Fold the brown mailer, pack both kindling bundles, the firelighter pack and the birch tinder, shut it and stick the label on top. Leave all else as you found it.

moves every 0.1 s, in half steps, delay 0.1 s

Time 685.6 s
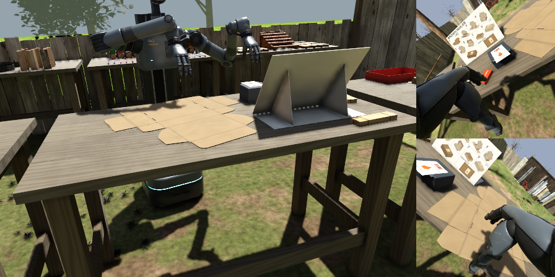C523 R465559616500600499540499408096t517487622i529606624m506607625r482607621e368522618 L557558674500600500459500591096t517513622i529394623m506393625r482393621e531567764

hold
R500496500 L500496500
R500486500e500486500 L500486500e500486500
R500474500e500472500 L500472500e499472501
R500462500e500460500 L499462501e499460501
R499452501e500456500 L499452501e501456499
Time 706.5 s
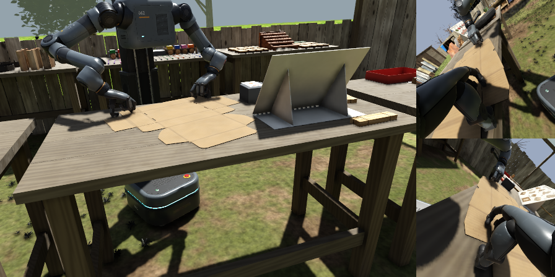C523 R400596562510599503593490534030t517514608i527578610m506544575r487540567e314523609 L487597617493599493571511569031t518486609i527422610m506456575r487460567e499551723

hold
R513504502t500499501 L500502497
R524504502 L499504496
R524504505 L495504494t499500500
R518504508t499499502 L490502493
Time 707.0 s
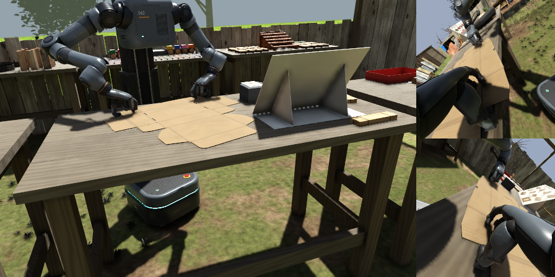C523 R403596563509600503593490534031t518514608i527578610m506544575r487540567e315524608 L486597617493599493571510569031t518486609i527422610m506456575r487460567e499551722

R511496506 L489494494
R508486506 L492484494
R507474504t499501500 L492472494
R508464506t500503499 L492464494t501498499e499500496
R512458510t501504498 L487458493t501498498
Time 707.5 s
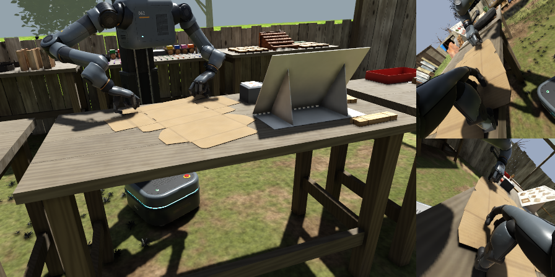C523 R405592563509600503593490534034t516511611i527578610m506544575r487540567e315523607 L485593616493600493571510569033t516488610i527422610m506456575r487460567e499551722

R518456513 L482456490
R524458516t502505497 L476458487t502497498
R525462518e496488496 L475464485
R510470510504502493500t502505497e493492507 L489468497496500507500t502497499
R486480497505502487500t502504498 L510480513491500511500t501497499
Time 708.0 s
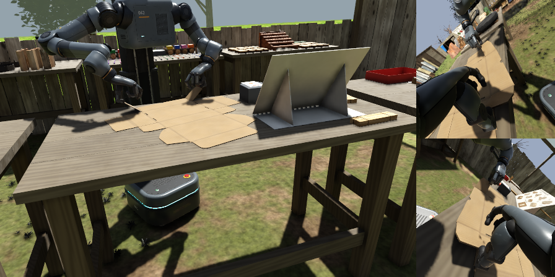C523 R408581566510599503593490535031t517514608i527578610m506544575r487540567e313519606 L481582613493599492572511569031t517486608i527422610m506456575r487460567e500551719

R462512480505500485500t501500500 L533512526488500511500t501499500
R451544474506500483500t500498501 L546544531488500511500t500501501
R462564478508500485500 L539564524490500512500t499502501
R483566488505500487500 L520566509491500511500
R508544503503500492500 L493544493494500505500
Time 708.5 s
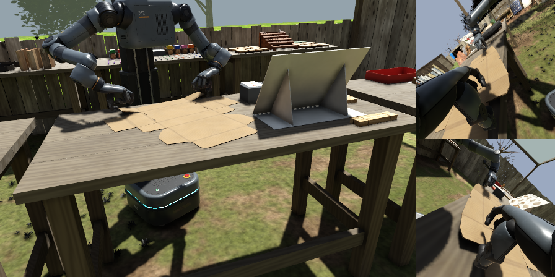C523 R400590562524597509591475533030t518515608i527578610m506544575r487540567e314525612 L489591619482597483570525567030t518486608i527422610m506456575r487460567e497550727

R528514518 L472514482
R533490524 L464490479
R532476522499500501500 L465476481
R529466519497500506500 L471466484503498497500e495508486
R526460516497500508500 L476460484506498495500
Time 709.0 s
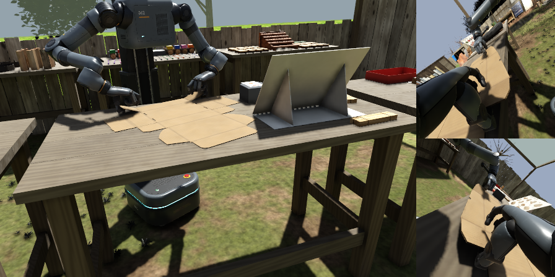C523 R407591566526596509590473533030t518514608i527578610m506544575r487540567e316528613 L481591614481596481569527567031t517486609i527422610m506456575r487460567e495553725

R531458518497500511500t499500501e494472479 L471458481507500493500
R536462521497502511500e495472474 L464462476509500492500
R542470524497510511500t499500500 L460468472509490492500
R546478523497518511500 L459476468509482492500
R550488524497522511500 L457486466509478492500
